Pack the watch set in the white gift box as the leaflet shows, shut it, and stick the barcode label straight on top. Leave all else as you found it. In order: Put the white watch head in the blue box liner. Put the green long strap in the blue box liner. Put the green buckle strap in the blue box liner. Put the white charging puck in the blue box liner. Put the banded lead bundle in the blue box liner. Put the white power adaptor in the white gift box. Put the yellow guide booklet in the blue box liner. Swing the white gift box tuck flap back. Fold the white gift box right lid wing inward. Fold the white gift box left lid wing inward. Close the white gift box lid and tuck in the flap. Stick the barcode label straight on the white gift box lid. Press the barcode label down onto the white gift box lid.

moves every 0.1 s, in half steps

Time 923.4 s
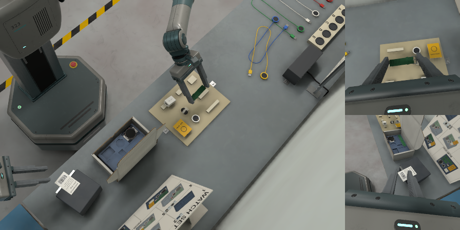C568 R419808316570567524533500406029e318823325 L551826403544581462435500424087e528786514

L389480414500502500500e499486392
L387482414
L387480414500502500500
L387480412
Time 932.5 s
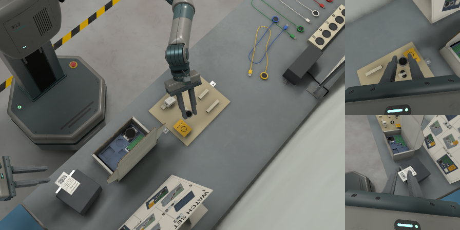C568 R419808316570567525533500406029e317823325 L541828382527581447411501455033e528788501

L362476470500490500500
L362480466500490500500
L365478460500490500500
L365480454500490502500
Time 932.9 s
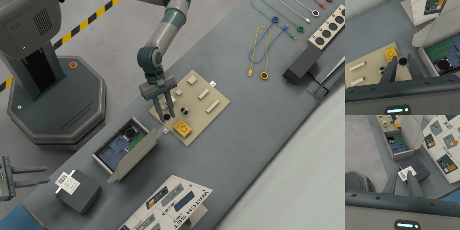C568 R419808316570567525533500406029e318824325 L519825376530581449413501450033e527785489

L370478449500490502500
L372478443500490502500
L375476437500490500500
L375478433500490500500e442478364
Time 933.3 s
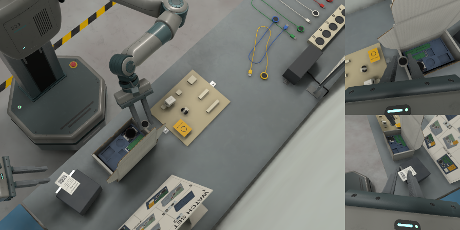C568 R419808316570567525533500406029e318824325 L501822368532581451416500446033e522783469

L379486433500490500500e437480372
L389500440500490500500
L417530457
L450554474498496500500
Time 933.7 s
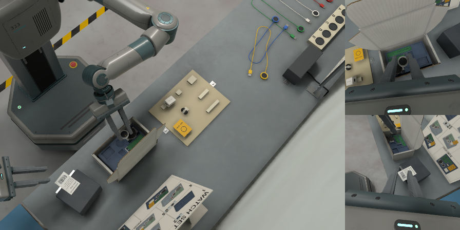C568 R418808316570567525533500406029e318823325 L482820357535581453419500441033e512781450

L479572490
L492572499
L498558502
L498542504
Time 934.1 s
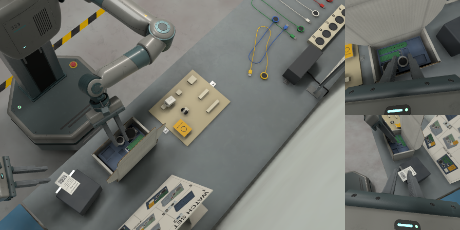C568 R419808316570567525533500406029e318823325 L477831354535581453420500440033e510788448

L500526502
L500516504
hold
hold
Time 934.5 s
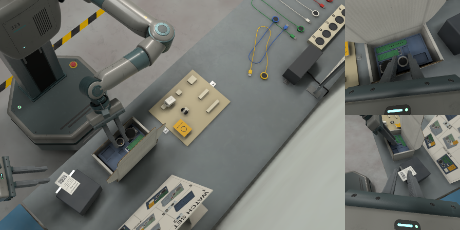C568 R419808316570567525533500406029e318823325 L477836354535581453420500440033e510791448

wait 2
L500500502
L500504502
L500508500
L500512502
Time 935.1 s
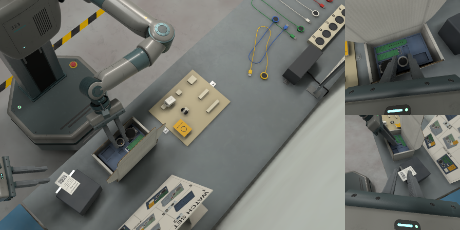C568 R419808316570567525533500406029e318823325 L477837354535581453420500440033e510791448

L500512502
L500510502
hold
hold
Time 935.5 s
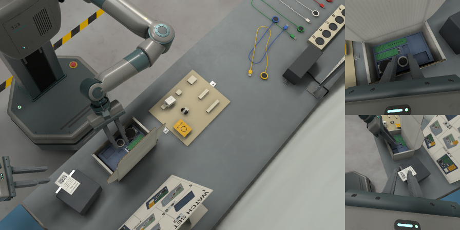C568 R419808316570567525533500406029e318823325 L477839354535581453420500440033e510793448

hold
L500500502500500500510
L500500502500500500504
L500490504
L500474504
L502446504
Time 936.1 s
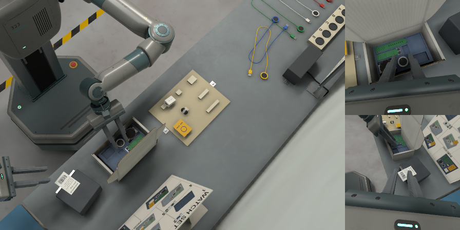C568 R419808316570567525533500406029e318823325 L477838354535581453420500440037e510792448

L502416504e501446494
L513406511504508500500e511438509
L532412523508522499500e529438539
L553440535514534499500
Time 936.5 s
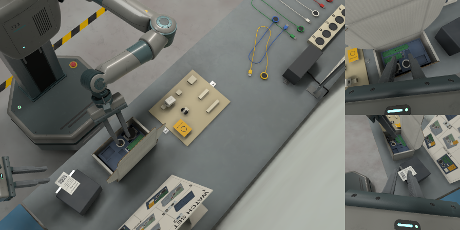C568 R418808316570567525533500406029e318823325 L480824356533582453416502445037e512783450

L567466542516544499500
L572486544516546499500
L572498546516548501500
L572500546516548499500
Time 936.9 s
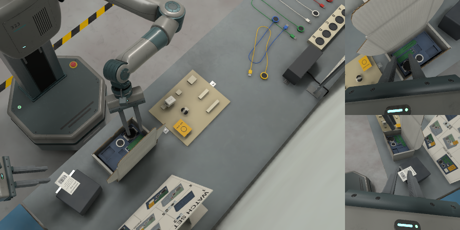C568 R419808316570567525533500406029e317823325 L492821363521586454405506469037e519780463

L572502546518548500500
L572504548518548500500
L574504549518548500500
L574504549518550500500
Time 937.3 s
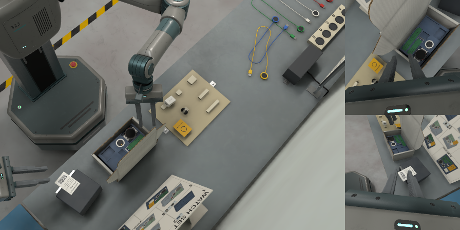C568 R419808316570567525533500406029e317823325 L503822370509591459400508496037e524779475

L574502549518550500500
L574502551518550500500
L574502551518548500500
L574502551518548500500
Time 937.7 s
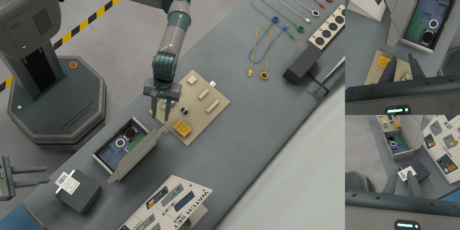C568 R419808316570567525533500406029e317823325 L514823377500594466403507521037e526779481

L576502553518548500500
L576502553516548499500
L576502553516548497500
L576506551518548498500
